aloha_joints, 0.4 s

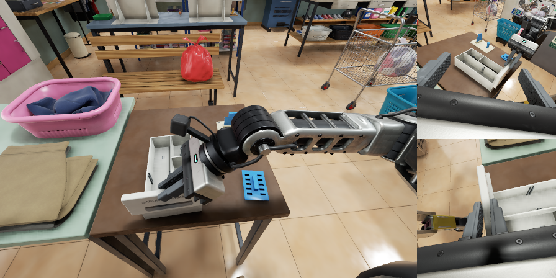R joints 62 45 -75 134 -108 51 1, 308 21 937, 7 75 -66, 100 -9 0, 13. L joints -2 38 43 131 -65 87 -32, 323 254 1082, 43 -87 -24, -89 -45 0, 110. Torso joints 380. Base. Head -14 45. Camera 119 -20 1255, 69 -17 -71, -24 -97 0
[-0.043, 0.659, 0.757, 2.283, -1.129, 1.523, -0.558, 1.00, 1.082, 0.780, -1.310, 2.340, -1.890, 0.884, 0.014, 0.12, 0.380, 0.000, 0.000, 0.000, -0.243, 0.787]

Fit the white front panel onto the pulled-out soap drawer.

[-0.043, 0.659, 0.757, 2.283, -1.129, 1.523, -0.558, 1.00, 1.074, 0.782, -1.336, 2.336, -1.920, 0.865, 0.011, 0.00, 0.380, 0.000, 0.000, 0.000, -0.242, 0.786]
